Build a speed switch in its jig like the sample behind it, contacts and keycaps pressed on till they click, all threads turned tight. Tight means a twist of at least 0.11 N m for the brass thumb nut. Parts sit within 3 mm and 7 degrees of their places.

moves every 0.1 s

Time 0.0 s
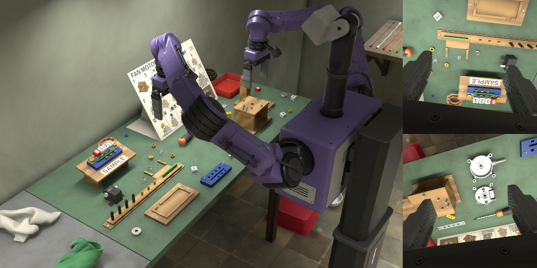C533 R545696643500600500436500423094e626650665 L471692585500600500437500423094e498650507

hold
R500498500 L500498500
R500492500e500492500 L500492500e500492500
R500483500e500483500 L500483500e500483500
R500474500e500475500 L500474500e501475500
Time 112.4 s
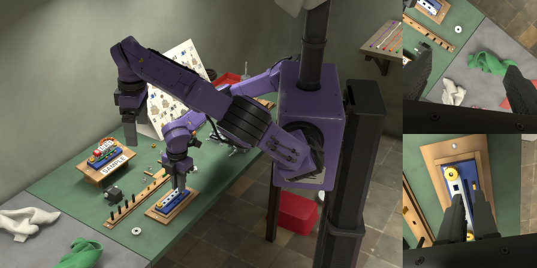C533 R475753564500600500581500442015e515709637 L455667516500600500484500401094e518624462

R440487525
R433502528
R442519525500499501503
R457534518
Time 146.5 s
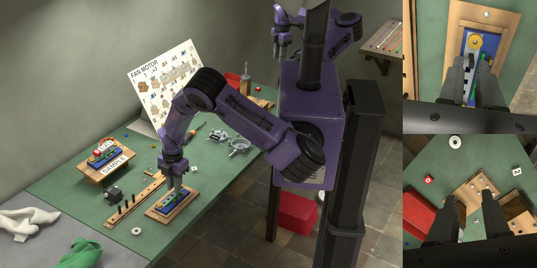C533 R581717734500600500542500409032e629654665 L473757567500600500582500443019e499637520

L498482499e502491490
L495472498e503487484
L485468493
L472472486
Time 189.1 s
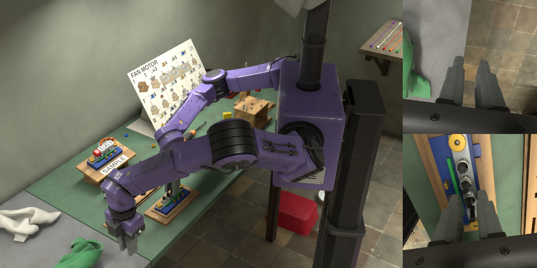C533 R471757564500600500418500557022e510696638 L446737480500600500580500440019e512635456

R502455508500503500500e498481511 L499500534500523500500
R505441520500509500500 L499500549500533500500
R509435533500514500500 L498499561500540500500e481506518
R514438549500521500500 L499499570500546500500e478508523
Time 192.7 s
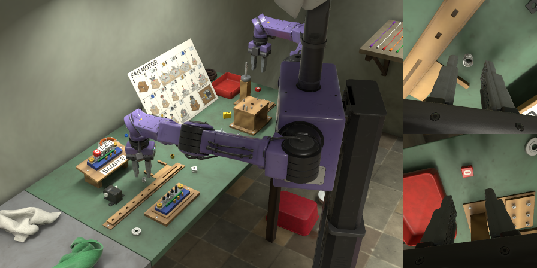C533 R563745758500600499580499440040e603674686 L443761592500600500400500508032e492680529

R504565507501503500500
R501548503
R500532501
R500517500
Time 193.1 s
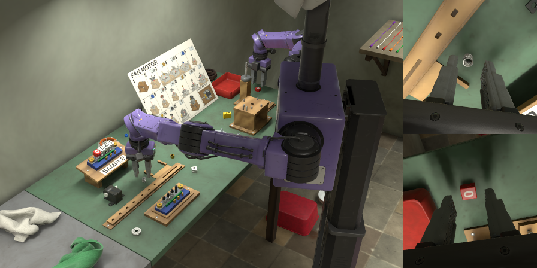C533 R563760760500600499579500439040e597678688 L443761592500600500400500508032e492680529

hold
hold
hold
hold
L500500500501503500500
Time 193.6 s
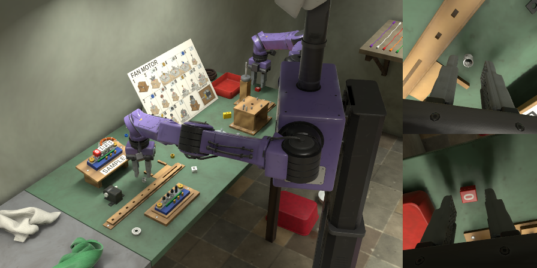C533 R563762760500600500579500439040e597679688 L443761592501600500400501508032e492680529

L501501500501507500500
L501502500500514501500
L501503501500519501500
L501507501500519500500
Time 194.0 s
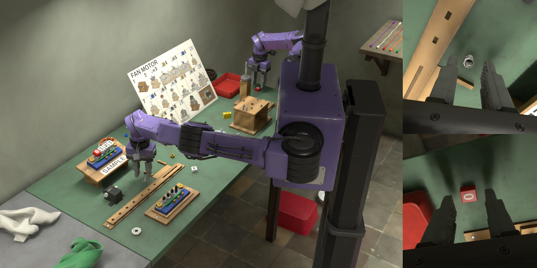C533 R563762760500600500579500439040e597679688 L444762592500600500402500521032e492681528

L501511501500515500500
L501513500
L500512500
L500508499
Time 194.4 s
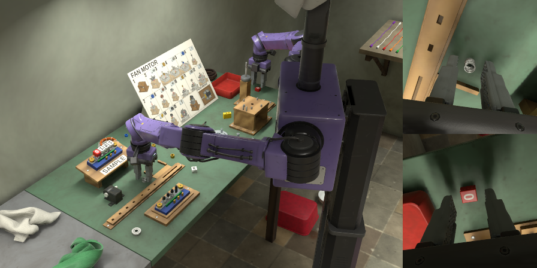C533 R563762760500600500579500439040e597679688 L444766592500600500406500534032e493683530

L500504499
hold
hold
hold
L500500500500500500468
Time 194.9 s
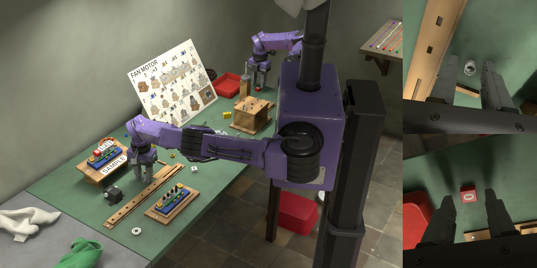C533 R563762760500600500579500439040e597679688 L444767592500600500406500534032e493684530

hold
hold
L500500500
L500499500
L500493500
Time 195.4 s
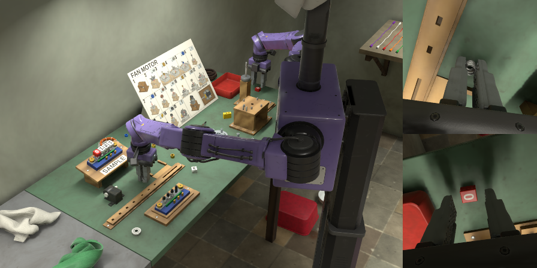C533 R563762760500600500579500439040e597679688 L444767592500600500406500534014e493684530

L500485500
L502470498500501500500e492479485
L507457494500502500500e487468476
L518448484500505500500
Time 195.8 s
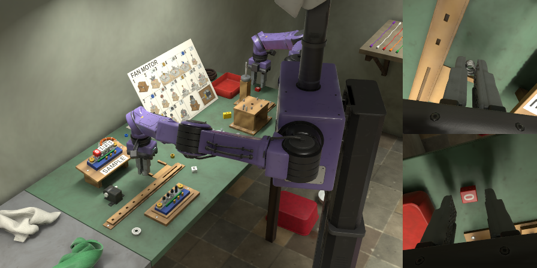C533 R563762760500600500579500439040e597678688 L445759592499600500406499535014e491678526

L532447473500508499500
L545457463500511499500
L553470457500513499500e495456438
L550483460500512499500e499470447
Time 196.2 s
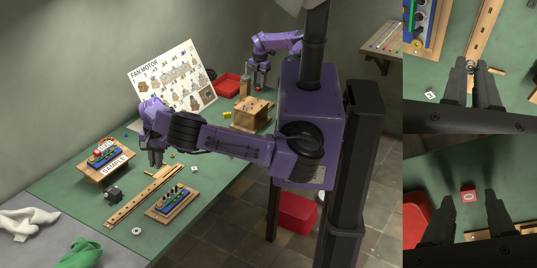C533 R563762760500600500579500439040e596678688 L457744581499600501411498545014e487660507

L542492466499510498500e501482459
L530497476499508498500
L522501483499506499500
L519506486499505499500
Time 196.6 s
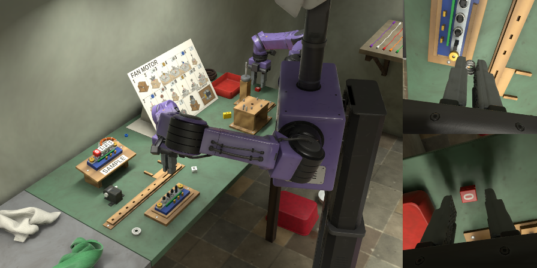C533 R563762760500600500579500439040e597678688 L470741571500600501416499555014e487655496

L518512486500504499500
L513516489500503499500
L507518493
hold
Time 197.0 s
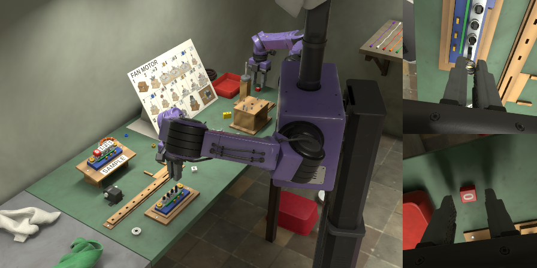C533 R563762760500600500579500439040e597678688 L474746568500600500418500557014e487656493

L501507500
hold
hold
L500500499
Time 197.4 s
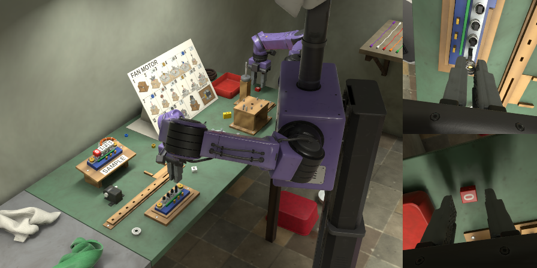C533 R563762760500600500579500439040e597678688 L474748568500600500418500557014e487656493

hold
hold
hold
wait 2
L500506500e499505499
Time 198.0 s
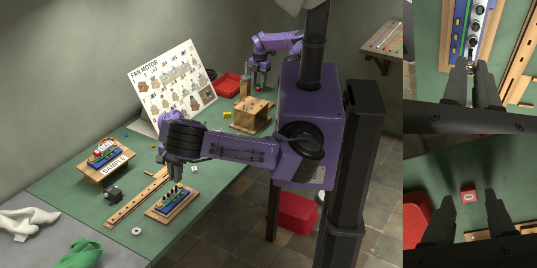C533 R563762760500600500579500439040e597678688 L474748568500600500418500557014e487656493

L500512501500500501500e498509502
L500522501
L500527501
L500527500
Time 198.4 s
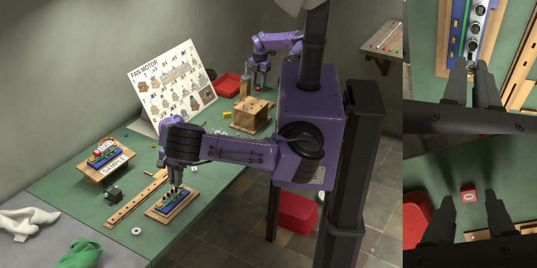C533 R563762760500600500579500439040e597678688 L474754568500600500418500557014e486660495

L500522499
L500513499
hold
hold
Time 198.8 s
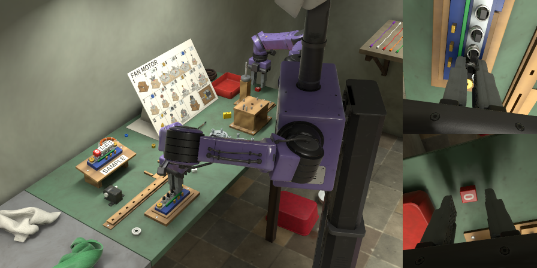C533 R563762760500600500579500439040e597678688 L474759568500600500418500557014e485663496

L500500500
hold
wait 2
R500505500500501500500
R500510500500502500500
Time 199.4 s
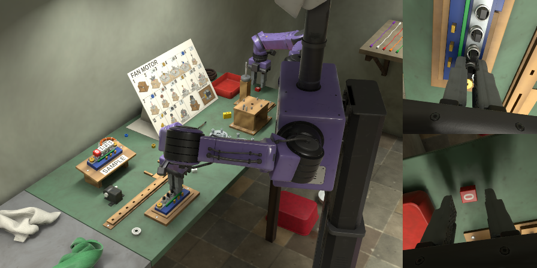C533 R563762760500600500579500439040e597678688 L474759568500600500418500557014e485663496

R500515500
R500515500
R500510500
hold
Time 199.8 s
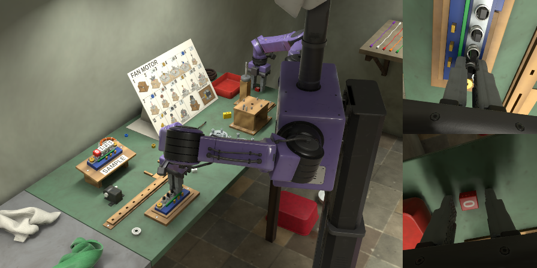C533 R563767760500600500578500438040e594679689 L474759568500600500418500557014e486663496

hold
R500500500
hold
hold
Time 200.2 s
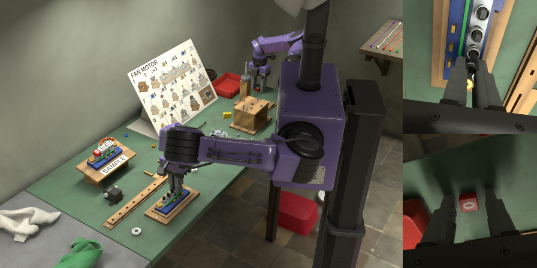C533 R563767760500600500578500438040e594679689 L474759568500600500418499557014e486663496

R500500500500500500460 L500500500500500500510
L500500500500500500508
L500499500
hold
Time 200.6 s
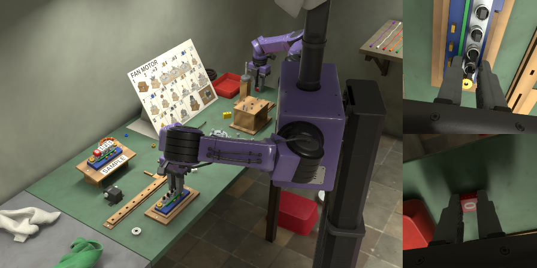C533 R563767760500600500578500438022e594679689 L474759568500600500418500557022e485663496

R500498500 L500498500
R500493500 L500494499
R500485499 L500487498
R500470499 L500475494e502489489
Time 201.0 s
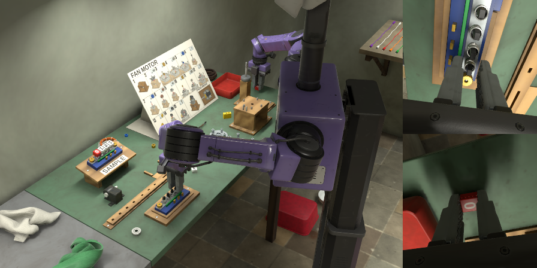C533 R563765760500600500578500438022e595679689 L474758568500600500418500557022e486662495

R499454498 L501466486
R497437496 L501462468
R495425492 L501466449
R492419486 L501475432e520484433
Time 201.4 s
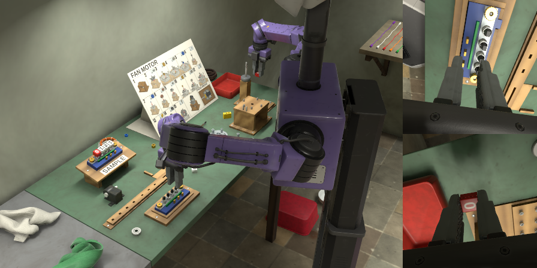C533 R562744759500600500578500438022e602676686 L474745557499600500418499557022e488655485

R487418479e518482492 L501483423e526493426
R480424470e515481493 L502491419e532502424
R473431461500499499500 L501496418e538507427
R465445450 L502500418e544513431
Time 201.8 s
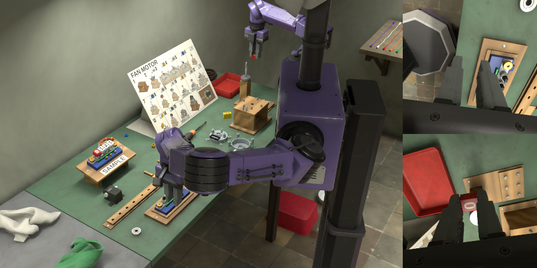C533 R555718748500600501578501438022e608670684 L474741530499600501418499557022e498654459

R460459441 L502501420e550517435
R456476433499499500500 L502501428e550521444
R455488429 L502501439e545522457
R454497427 L502501456
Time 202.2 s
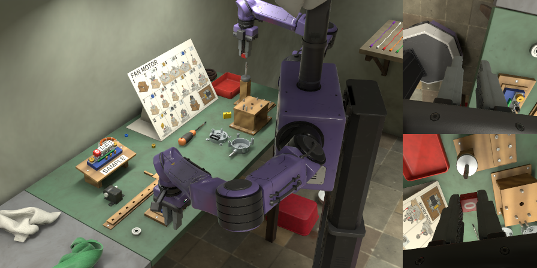C533 R543710730500600501579501438022e611668682 L475741509499600501418499557022e515660439

R454501426 L501501470
R455502425499499500500 L500501484
R456502425
R456501424e473505512
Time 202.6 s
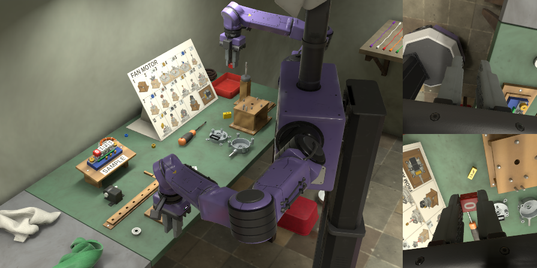C533 R526710702500600502579501439022e608671684 L475742501499600501418499557022e521664434

R457501423498499500500e467502513
R458501423
R460502422
R461501422499499500500
